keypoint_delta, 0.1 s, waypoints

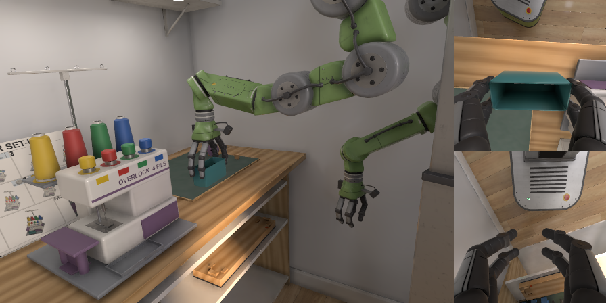R 402 549 951, 0 100 0, -80 0 -60, 40, tips 18 -28 146, 18 28 147, -18 28 147, -18 -28 147. L -78 303 904, 0 100 1, -52 1 -86, 115, tips 18 66 148, 18 -65 147, -18 -65 147, -18 65 147. Base. Camera 1236, -2 27 96, 100 7 0

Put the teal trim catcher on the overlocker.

R500500500504500502497500497i500500500m500500500r500500500 L494499394509498507487502486t500483503i500529503m500529503r500471503 B500500500
